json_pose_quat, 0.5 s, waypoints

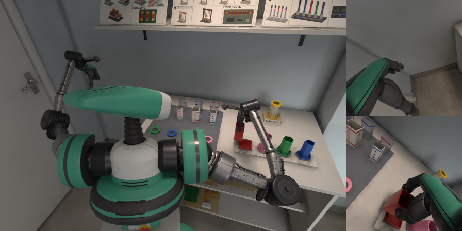R 388 -473 131, 0 0 -100, 95 -31 0, 37, tips 15 20 124, 24 72 126, 6 72 125, -10 42 56, -22 42 51. L 669 328 286, 0 0 -100, -100 0 0, 96, tips 15 12 123, 21 -106 124, 4 -106 125, -13 -107 122, -28 -104 102. Base. Camera -380 -150 784, 81 2 -59, -1 -100 -5
{"right": {"position": [0.388, -0.473, 0.131], "rotation": [0.002, 0.809, 0.588, 0.000], "gripper": 0.037, "thumb": [0.015, 0.020, 0.124], "index": [0.024, 0.072, 0.126], "middle": [0.006, 0.072, 0.125], "ring": [-0.010, 0.042, 0.056], "little": [-0.022, 0.042, 0.051]}, "left": {"position": [0.669, 0.328, 0.286], "rotation": [0.001, 0.706, -0.708, -0.001], "gripper": 0.096, "thumb": [0.015, 0.012, 0.123], "index": [0.021, -0.106, 0.124], "middle": [0.004, -0.106, 0.125], "ring": [-0.013, -0.107, 0.122], "little": [-0.028, -0.104, 0.102]}, "base": [0.000, 0.000, 0.000]}

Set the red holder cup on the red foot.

{"right": {"position": [0.367, -0.511, 0.123], "rotation": [0.002, 0.814, 0.580, -0.001], "gripper": 0.022, "thumb": [0.017, 0.040, 0.120], "index": [0.023, 0.061, 0.124], "middle": [0.006, 0.063, 0.122], "little": [-0.021, 0.041, 0.051]}, "left": {"position": [0.669, 0.328, 0.287]}}
